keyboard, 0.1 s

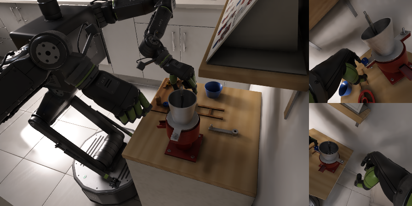R -94 363 361, 6 98 17, 93 0 -37, 16, tips 17 25 106, 17 68 108, 6 44 74, -10 40 66, -22 39 60. L 68 522 599, 22 96 -17, -83 28 49, 28, tips 15 -17 124, 15 -76 125, 7 -44 74, -10 -40 66, -21 -39 59. Base. Camera 686, -7 68 73, 99 10 0

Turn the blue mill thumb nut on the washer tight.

L> a5 s3
